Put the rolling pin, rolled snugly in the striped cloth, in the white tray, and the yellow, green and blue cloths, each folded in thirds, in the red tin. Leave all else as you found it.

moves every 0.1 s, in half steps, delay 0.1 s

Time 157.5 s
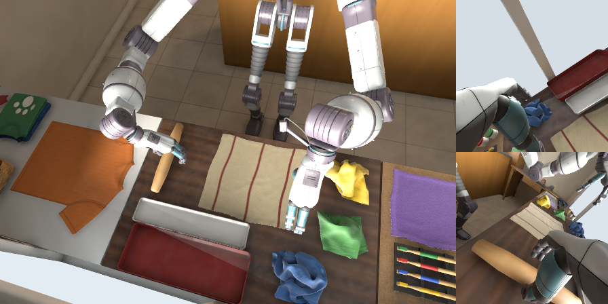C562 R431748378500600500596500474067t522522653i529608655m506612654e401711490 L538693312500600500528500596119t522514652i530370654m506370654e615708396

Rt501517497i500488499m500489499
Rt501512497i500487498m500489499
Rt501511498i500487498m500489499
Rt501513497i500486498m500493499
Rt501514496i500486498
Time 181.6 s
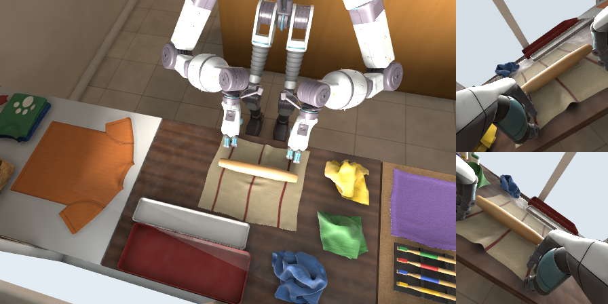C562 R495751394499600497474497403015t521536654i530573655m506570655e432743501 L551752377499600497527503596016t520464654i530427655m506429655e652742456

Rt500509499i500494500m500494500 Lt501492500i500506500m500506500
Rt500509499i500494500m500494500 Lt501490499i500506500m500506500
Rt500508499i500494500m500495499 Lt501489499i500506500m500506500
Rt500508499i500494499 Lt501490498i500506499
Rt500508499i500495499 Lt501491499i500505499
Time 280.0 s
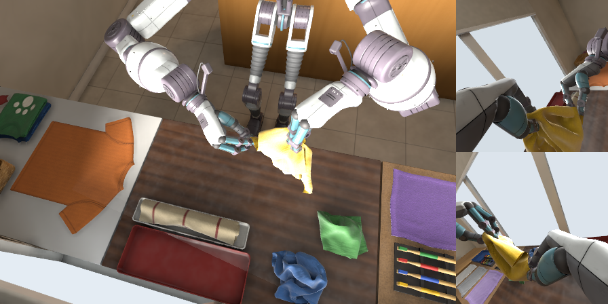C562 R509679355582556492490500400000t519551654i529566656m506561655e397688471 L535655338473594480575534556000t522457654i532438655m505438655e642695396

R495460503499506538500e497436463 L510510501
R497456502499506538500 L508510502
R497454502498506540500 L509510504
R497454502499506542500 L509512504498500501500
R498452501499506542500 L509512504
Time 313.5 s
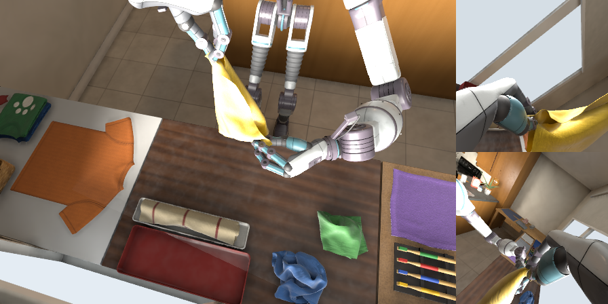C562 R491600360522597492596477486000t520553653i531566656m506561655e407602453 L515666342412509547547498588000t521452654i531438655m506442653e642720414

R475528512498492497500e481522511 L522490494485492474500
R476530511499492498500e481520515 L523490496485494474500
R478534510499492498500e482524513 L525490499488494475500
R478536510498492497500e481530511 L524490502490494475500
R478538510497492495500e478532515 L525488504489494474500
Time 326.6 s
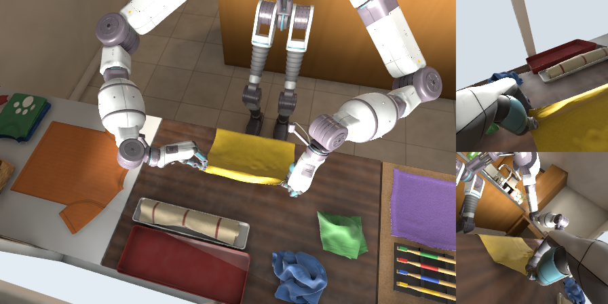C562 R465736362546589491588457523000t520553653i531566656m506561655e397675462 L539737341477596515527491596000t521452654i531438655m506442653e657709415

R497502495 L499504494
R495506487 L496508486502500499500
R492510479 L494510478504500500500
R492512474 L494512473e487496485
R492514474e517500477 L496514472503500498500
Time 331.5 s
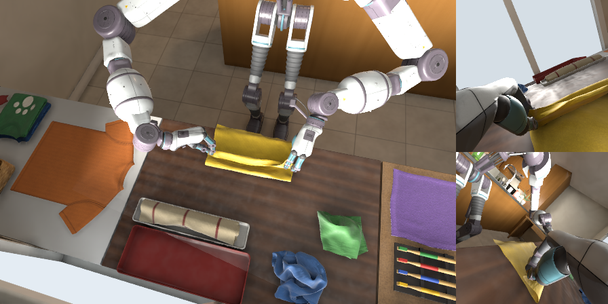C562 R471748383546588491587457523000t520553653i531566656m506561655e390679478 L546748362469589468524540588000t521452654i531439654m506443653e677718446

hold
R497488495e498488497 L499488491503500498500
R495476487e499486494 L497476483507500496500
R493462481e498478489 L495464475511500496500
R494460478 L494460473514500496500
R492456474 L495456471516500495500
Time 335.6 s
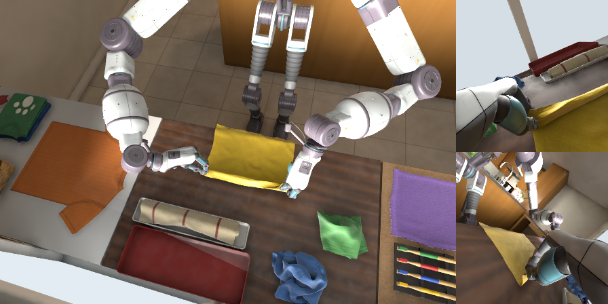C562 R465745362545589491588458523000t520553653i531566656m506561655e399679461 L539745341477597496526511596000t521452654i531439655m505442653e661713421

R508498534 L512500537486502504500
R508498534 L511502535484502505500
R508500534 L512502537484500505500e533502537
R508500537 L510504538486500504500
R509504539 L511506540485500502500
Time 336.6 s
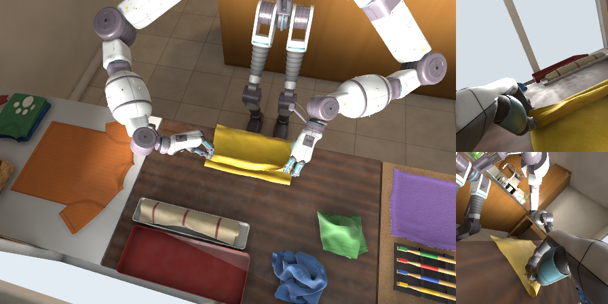C562 R470747379545589490588458523000t520553653i531566656m506561655e391678474 L545747358470591471525537590000t521452654i531439654m506442653e675717441

R504506514 L505508513
L502504503498500501500
R499500503
hold
hold
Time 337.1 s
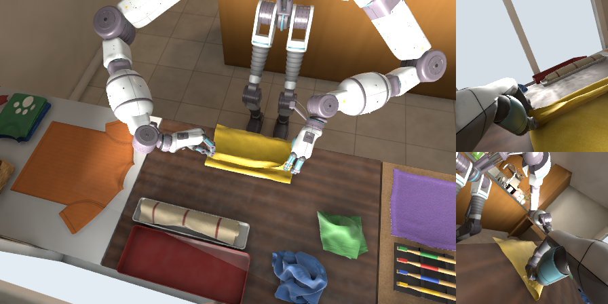C562 R471748381546589491588457523000t520553653i531566656m506561655e390678476 L545748361469589468524540588000t521452654i531439654m506442653e676718446

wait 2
R499494498 L501494497
R498488497 L500488496
R496484493 L499484491
R496486493 L498486489
R496490489 L496492486
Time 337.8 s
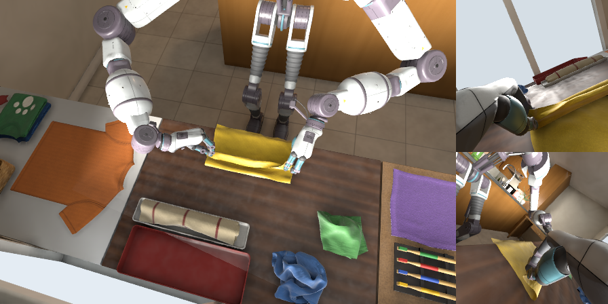C562 R470746380546589491588457523000t520553653i531566656m506561655e390677476 L545746359469589468524540588000t521452654i531439654m506442653e676718444

R495496484 L495496484
R493500481 L496500481
R494502482 L496502481
R497504488 L498506485
R497506495 L499508494
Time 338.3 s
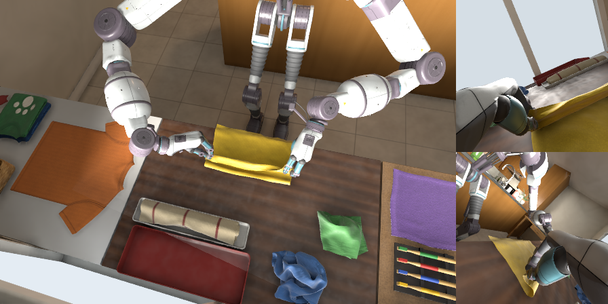C562 R469745376546588491587457523000t520553653i531566656m506561655e392678473 L544746356469589468524540588000t521452654i531439654m506442653e674718442

R498510501 L500512500
R499512503 L501514502
R499510503 L501512502
Re498494501
hold
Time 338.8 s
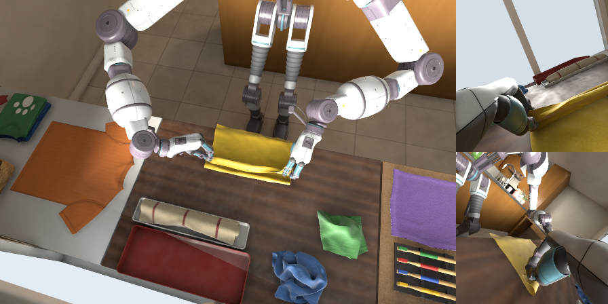C562 R469748376546588491587457523000t520553653i531566656m506561655e392679473 L544748355469589468524540588000t521452654i531439654m506442653e674719443

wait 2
R501500502
Rt505528487i498478490m501490494 Lt504468486i498520491m501506496
Rt504517492i498488494m500499497 Lt503479491i499510495m501498498
Rt502495499i500506499m500511500 Lt502501497i500489501m500483501
Rt502479501i501517499m500517500 Lt501517499i500479500m500476502
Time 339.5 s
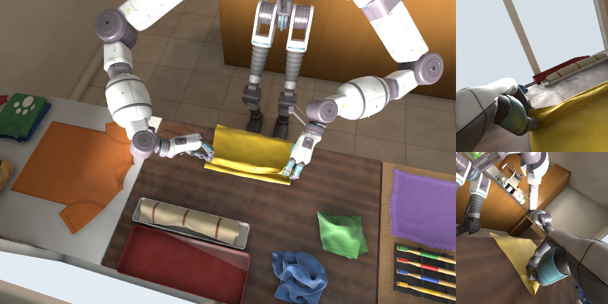C562 R469748376546589491588457523000t520554653i529566656m506562655e392679472 L544748355469589468524540588000t520451654i530438655m506441653e674720443

Rt501475501i500519500m500521500 Lt501520500i499477500m500481501
Rt500480501i500515500m500516500 L500498500t500518501i499483499m500486500
Rt500492500i500506500m500508500 Lt500507501i500493500m500493501
Ri500501500 Li500499500m500497501
Rt500501500i500499500 Lt500499500
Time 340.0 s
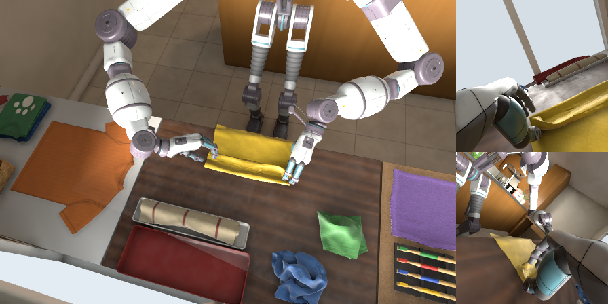C562 R469748376546589491588457523036t521529653i530586655m506586654e392679472 L544748355469589468524540588037t521471653i530413655m506414655e674719443

Lt500499500
hold
R498498501 L501500502
R499498503
R499498503 L501498502
hold
R498498501 L501498502e504494495
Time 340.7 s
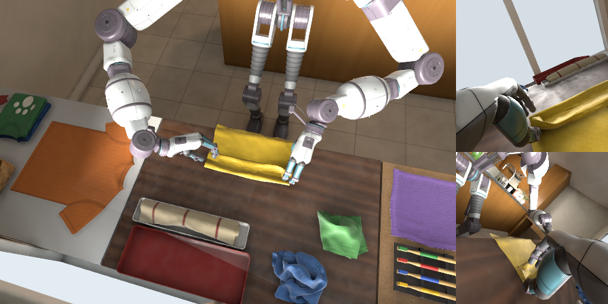C562 R469748376546589491588457523035t521530653i530586655m506586654e392678473 L544748356469589468524540588035t521470653i530414655m506415655e674719443

R499498503 Le504494495
L501498502
R501498502
L501498502
R499498503
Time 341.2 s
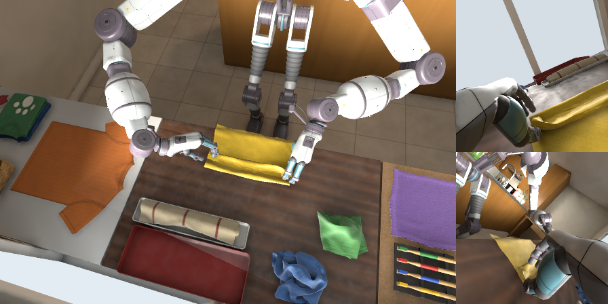C562 R469747377546589491588457523035t521530653i530586655m506586654e392678473 L544748356469589468524540588035t521470653i530414655m506415655e675718443

L501498502
hold
hold
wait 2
R495492503 L513498499
R491484508 L528496500501500497500
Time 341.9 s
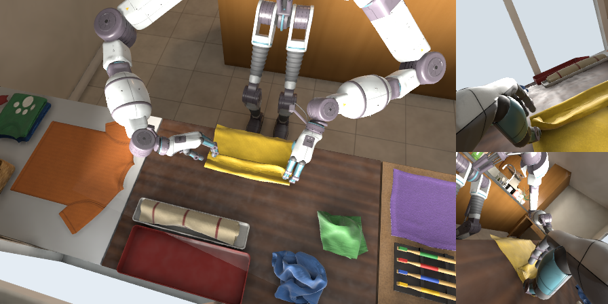C562 R469747377546589491588457523035t521530653i530586655m506586654e391678474 L544747356469589468524540588035t521470653i530414655m506415655e675718443

R485474511 L539494500502498496500
R485472513 L542492501502498496500
R485472513 L539492500502498496500
R486474512e488482516 L532492503501500495500
R491478512501504502500e487478517 L520490507503498494500
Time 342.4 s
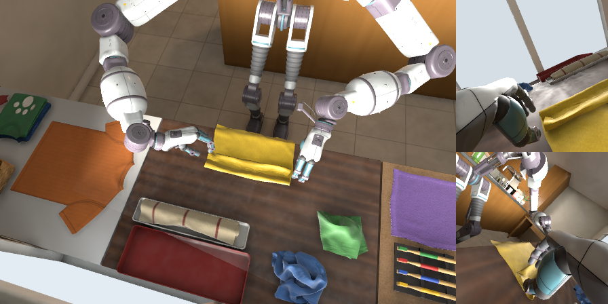C562 R466741380545589491588458523035t521530653i530586655m506586654e389676477 L553746356472591469524538589035t521470653i530414655m506415655e682712445

R492480514502508503500 L510486510505498493500
R495482515503514505500 L507482512508498491500
R497478515505518509500 L504478511507498489500
R498480517507524512500 L504474514509496488500
R500482516508528514500 L504474514511496487500e492486470
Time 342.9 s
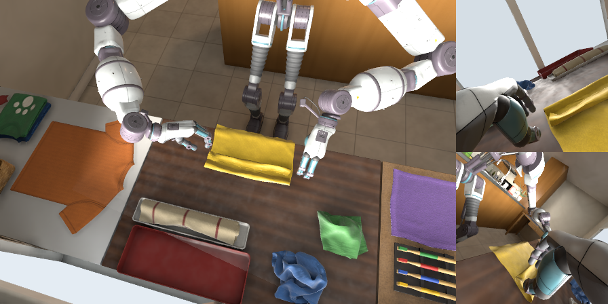C562 R464735384539591488592462512035t521530653i530586655m506586654e384669486 L557742359480594473526532591035t521470653i530414655m506415655e683707441

R500482516506532515500 L505472513511496487500
R499482514506532515500 L504472511510498485500
R502486515508532514500 L502476511509498488500
R502486511507528512500e486464529 L501478509509498488500
R502488511506522510500 L501482509508498491500
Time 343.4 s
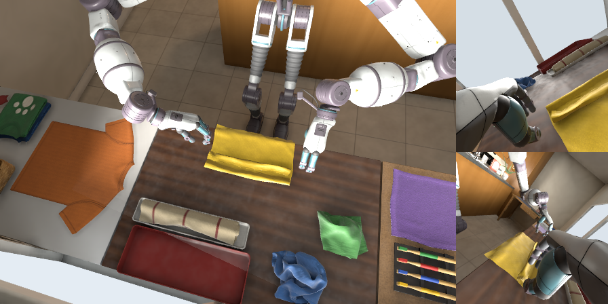C562 R463732387525596486595473487035t521530653i530586655m506586654e380662494 L558736362490597480526522594035t521470653i530414655m506415655e681705435

R500490507504516507500 L501484506505498493500
R500496504502510503500 L502492503
L501496502501500497500
hold
hold
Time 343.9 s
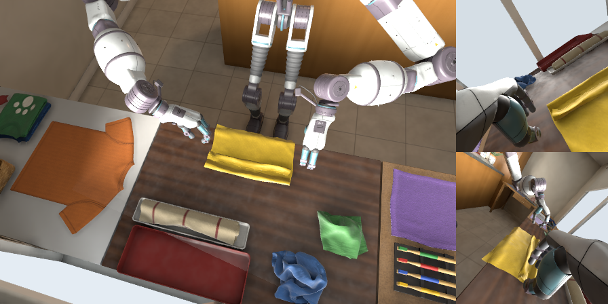C562 R463730389518597486594479474035t521530653i530586655m506586654e379658497 L559733364495599484526517595035t521470653i530414655m506415655e678705432

hold
hold
R503502498501508502500t500498500i500502500m500501500 L495502499502500499500t500501500i500499500m500498500
R505502497504516502500t500495500i500505500m500505500 L488502500504502500500t500505500i500495500m500494500
R509504495506522503500t500493500i500507500m500507500 L484504500506502499500t500507500i500493500m500492500
R509504495506526503500t500494500 L483502498508504498500
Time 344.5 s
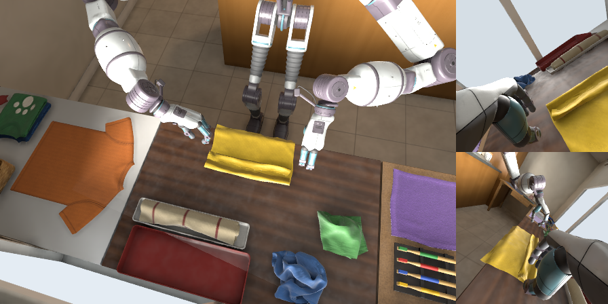C562 R463731388517598487593480469039t521529653i530588655m506587654e379657497 L558733364496599485527516595039t521471653i530412655m506412655e677705431

R511506496507530505500 L481504499508504498500
R509504495507532505500 L478502499508504498500
R510504494509534504500e499472491 L477506500508504498500
R512504493509536504500e500472488 L476504498510504497500
R514504492507536505500 L474504499510504497500
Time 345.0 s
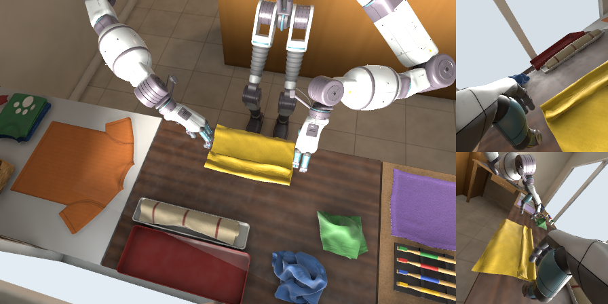C562 R466732387510599491580487442050t521523653i530593655m506593655e378651496 L552734364498600492531508595050t521477653i530407655m506406655e670708426

R514506492507538505500 L474504499510504497500
R514506492509540504500 L474504499510504497500
R514506492510540506500 L474506499510504497500
R514510492510540506500 L474506499510504497500e473502477
R515510489508538507500 L474506499510506497500
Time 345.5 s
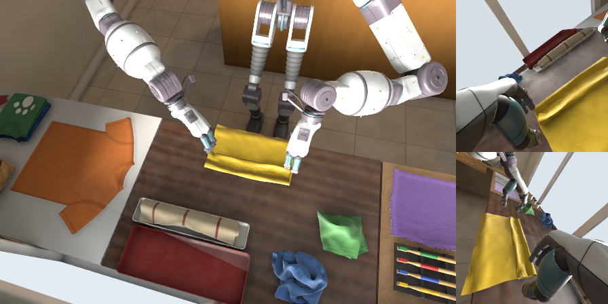C562 R469734385503600497557496418050t521523653i530593655m506593655e380651491 L546736365500600501534499594050t521477653i530407655m506406655e662710420

R515510489507538505500 L476508498508506498500
R516508491509536504500 L476508498508504498500
R516510491509536504500 L478508499508504498500
R516508488507534505500 L480508498505504497500
R517512490506532503500e519510457 L483510498505504497500
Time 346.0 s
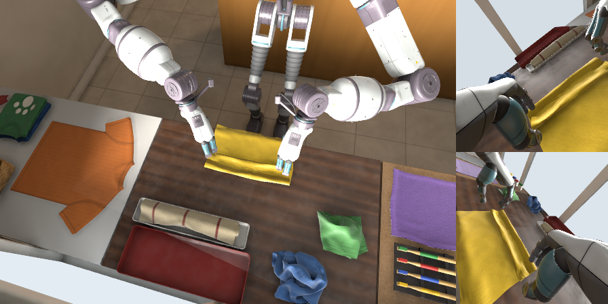C562 R472736383500600504531504405050t521523653i530593655m506593655e382654484 L540737365503600508538492592050t521477653i530407655m506406655e657711416

R517514490506530503500 L485512497504504500500
R519516489506528503500 L484514496504504500500
R523520487506528503500 L484520496503504498500
R526524485507528500500 L485524495503504498500
R523526484507526500500 L488526495
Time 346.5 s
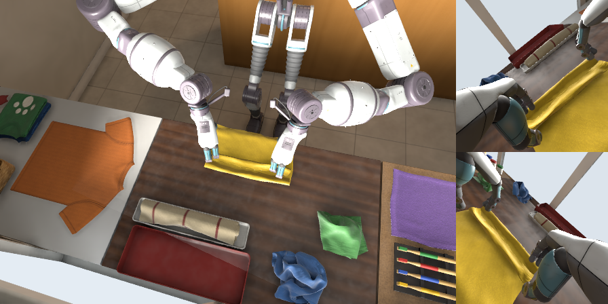C562 R477740380500599511502511401050t521523653i530593655m506593655e388658471 L536741364506599512541487590050t521477653i530407655m506406655e651713414

R517526490505518501500 L491524496502502499500
R510522494503510501500 L495522499
R504522500e507506489 L498520501
R502522503500502500500 L500520504
R502520503 L502518503
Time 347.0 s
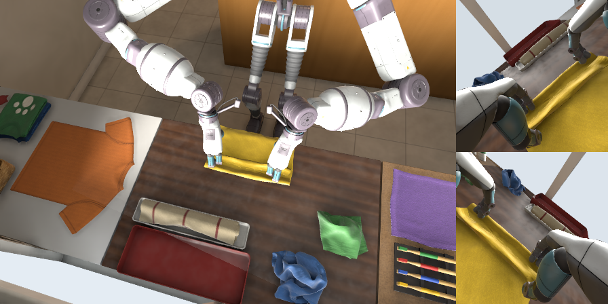C562 R481746378502599514491514401050t521523653i530593655m506593655e391661466 L534747363506599513542485589050t521477653i530407655m506406655e650715415

R502514503 L501514502
R501508502 L501508502
hold
R498500501 L500500500
hold
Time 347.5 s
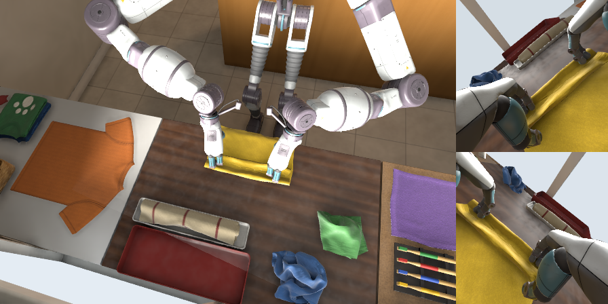C562 R481749379502599514490514401050t521523653i530593655m506593655e392663465 L534750364506599513542486589050t521477653i530407655m506406655e650716416

hold
R502500508 L502500508
R505500516 L505500516
R507500524 L507500524
R509500527 L507500528
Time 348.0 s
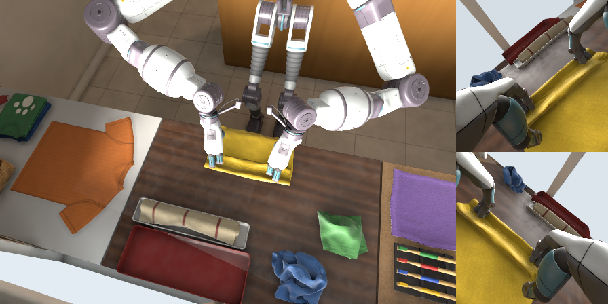C562 R481749380502599514490514401050t521523653i530593655m506593655e391663466 L535750365506599513542486589050t521477653i530407655m506406655e651717417

R511500531 L508502530e517496509
R509500532 L508500530
R508500530 L507500528
R508502530 L508502530
R507502528e495496507 L508502530
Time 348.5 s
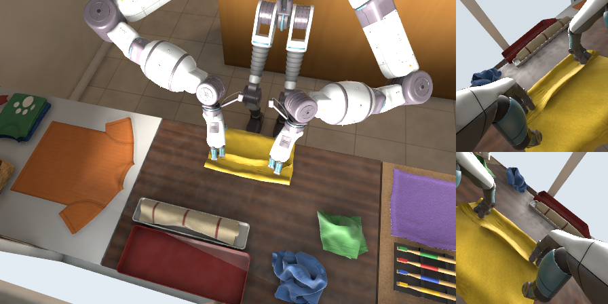C562 R483749388502599514490514401050t521523653i530593655m506593655e390664469 L537750372506599513542486590050t521477653i530407655m506406655e655716419

R507502528498500501500 L507502528
R507502528498502501500 L507502528498498501500
R508504530498504501500 L509502527497496502500
R504502528497504499500 L510500529497496502500
R504500528496504500500 L512500528497496502500
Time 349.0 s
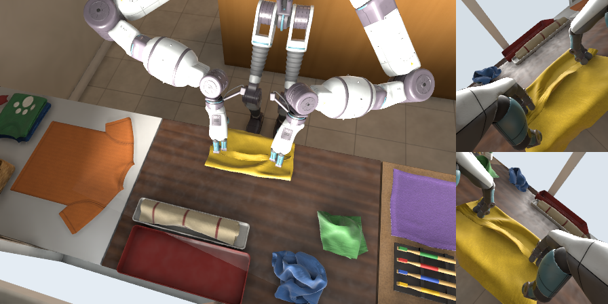C562 R485749395501599512489513401050t521523653i530593655m506593654e389665472 L539750379505599511541487590050t521477653i530407655m506406655e658717423

R505498529494506501500 L510498529495496503500
R507496533492506502500 L511496531493494504500
R506494531492506502500 L512494528490492503500
R503494526492506502500 L510492522490492503500
R502496515494506501500e498500504 L505496513
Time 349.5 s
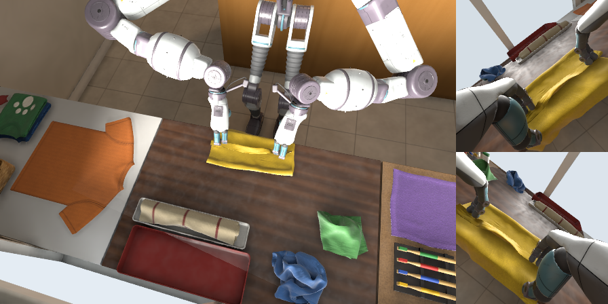C562 R487748402501600506484506401050t521523653i530593655m506593654e388668476 L541749386502600506537494593050t521477653i530407655m506406655e662718428

hold
hold
L500502500
hold
hold
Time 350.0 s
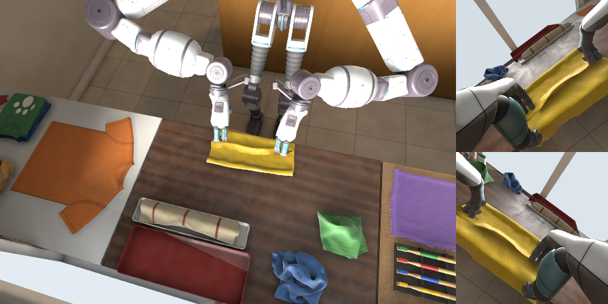C562 R487748404501600504482504402050t521523653i530593655m506593654e387668476 L542749388501600504535496594050t521477653i530407655m506406655e663719429

hold
hold
R498494501496500500500 L503492501496500500500
R496488505494500501500 L505484501494498501500
R495484507489502502500 L508478502490498503500e515488503
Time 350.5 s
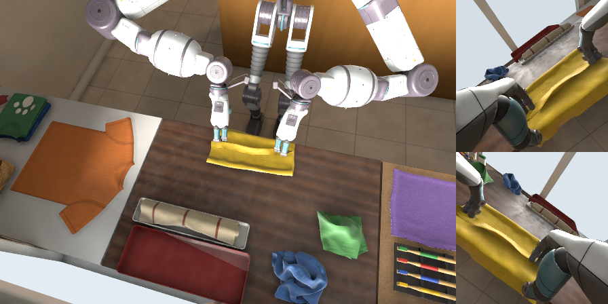C562 R486747404501600501482501402050t521523653i530593655m506593654e387668477 L543747388501600502535498594050t521477653i530407655m506406655e664718430

R495482507488502503500 L510480501489498504500
R493488508488502503500 L512486500487498505500
R493494508486502504500 L511494503485498506500
R493502511484502505500 L512500509482498506500
R493504516484504505500 L514504517481498507500
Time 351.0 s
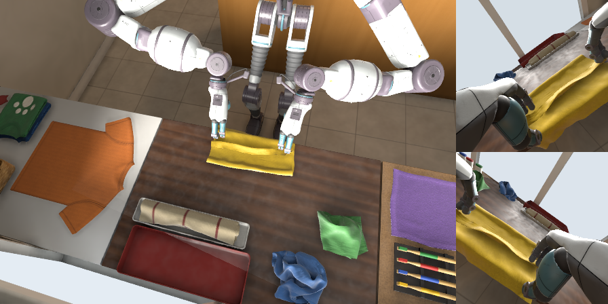C562 R485744405498600491480491402050t521523653i530593655m506593654e386669481 L545744388496600491533509594050t521477653i530407655m506406655e668716432

R493508520483504503500 L516508521479496508500
R494508522481504504500 L517510525476496507500
R493512525480502505500 L517514529474496508500
R493512525479504508500e499526519 L517514529474496508500
R492514523479504508500e501526518 L516516528474498508500
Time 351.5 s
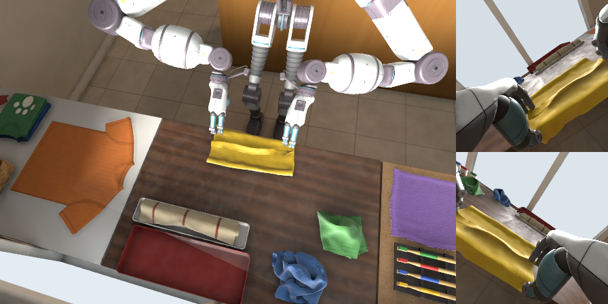C562 R483746410494596474477473406050t521523653i530593655m506593654e385675488 L549747394490595470528532591050t521477653i530407655m506406655e678717446

R496512521480502505500e503524517 L514518524476498507500
R495514519480502505500 L512522521478498506500e520502542
R495516519480502505500 L508524518478498506500e514506540
R495518515478502506500 L509528516478498506500e511506540
R496520514479502508500 L506532515480498505500e509510539
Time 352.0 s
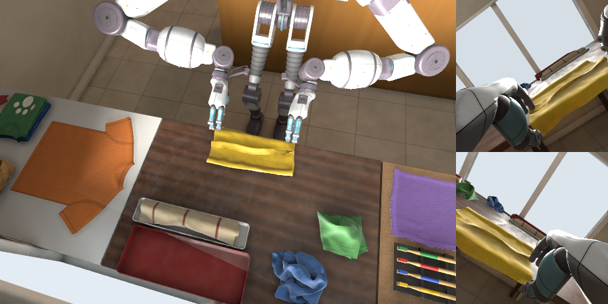C562 R481748414490590459477457413050t521523653i530593655m506593654e385680492 L552751397486587453524549584050t521477653i530407655m506406655e682718455

R498518513481502507500 L506530510482498506500
R499516510482502506500 L504526507487498505500
R499514505484502505500 L502522503490500503500
R500512504486500504500 L498518501494500501500
R501510502488500503500 L499514498496500500500
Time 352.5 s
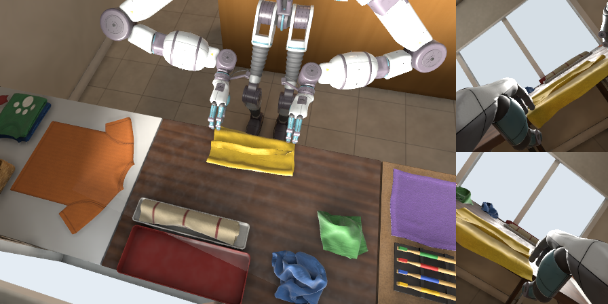C562 R481752416485582445478443421050t521523653i530593655m506593654e387688494 L553757399484580442521560577050t521477653i530407655m506406655e683720463

R501510502490500503500 L499512498496500500500
R501508502490500503500 L499508498494500501500
R501508502490500503500 L499506494494500501500
R501508502492500502500 L497506488494500501500m500501500
R500506500492500502500 L496506481495500503500
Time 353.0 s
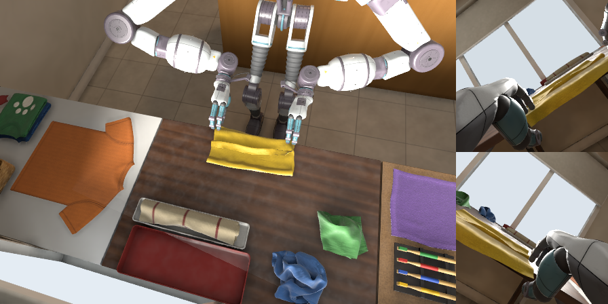C562 R481754416483576438479435426050t521523653i530593655m506593654e389692495 L552759398483577438521564574050t521477653i530407655m506406655e683721464

R500506500492500502500 L495506480495500503500
R498506501492500502500 L495504480494500501500
R499506503492500502500e504506495 L495504484494500501500m500502500
R500506500492500502500 L497504488494500501500
R502506499490500503500 L499500494492500502500
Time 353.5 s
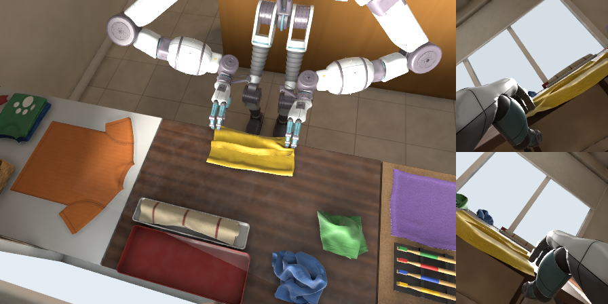C562 R481755416481571432481430432050t521523653i530593655m506593654e390694494 L551759394482572434519569570050t521477653i530407655m506407655e681723464

R500508500490500503500 L499494498492500502500e501500497
R500508500488500503500 L500492500492500502500
R500506500488500503500 L500490500490500503500m500499500
R501508502489500504500 L501498506489500504500
R500506500489500504500 L502502511484500505500
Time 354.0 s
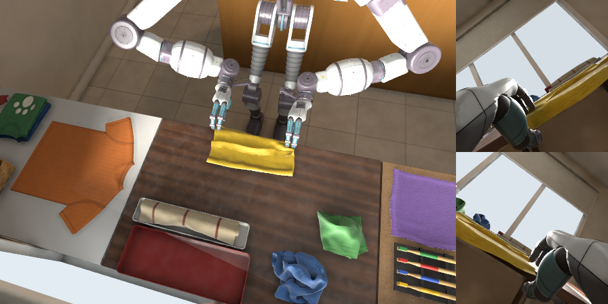C562 R481756416480564426482423438050t521523653i530593655m506593654e392697494 L551758393480567429518574565050t521477653i530407655m506407655e681723464

R500504500490500503500 L504506511484500505500
R499504498492500502500e505512509 L504506511488500503500
Re502508511 L502504508
L500502504
L500500500498500501500
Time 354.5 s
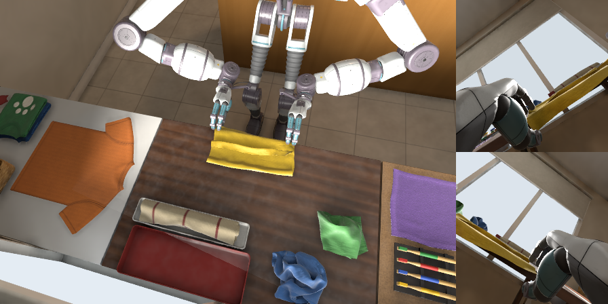C562 R481757416478559422484419443050t521523653i530593655m506593654e393700495 L552758396479560423516580557050t521477653i530407655m506407655e681724468

L500500500
hold
hold
R502502499497500499500t500506500i500496500m500496500 L499504498497500499500t500503500i500497500m500497500
R501502497496500500500t500507500i500495500m500495500 L499508498494500501500t500505500i500495500m500495500
R502504496494500501500i500494500m500495500 L498512497490500503500
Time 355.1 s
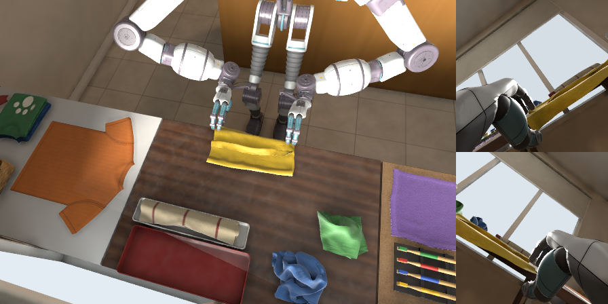C562 R481757416478558422484419444045t521525653i530591655m506591654e394701495 L552759395478558422516581556053t521478653i530405655m506405655e680725468

R501504497495500503500t500505500i500494500m500495500 L495512496489500504500
R501504497495500503500t500504500i500495500m500495500 L496510493490500503500
R500500496t501506499i500496499m500498499 L495506491494500501500
R500500493496500500500t500501500i500499500m500499500 L495502487496500500500
R500498493t500503500i500497500m500499500 L494502485
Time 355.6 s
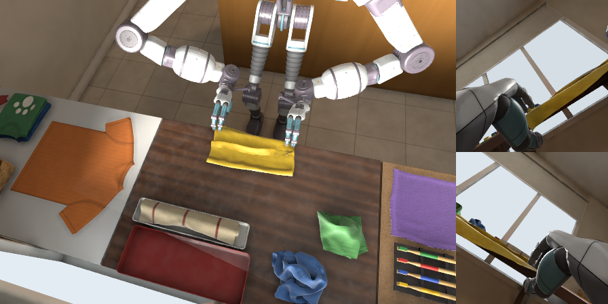C562 R481758415477555419485416447031t521533653i530583655m506584654e395702494 L551761394477552418514586550059t521482653i530402655m506402655e679727469

R500498493t501510498i500493499m500496500 L494502485
R499496494498500501500t500501500i500499500m499500500 L495500487
Rt500496500i500503500m500501500
R500500500m500501500
hold
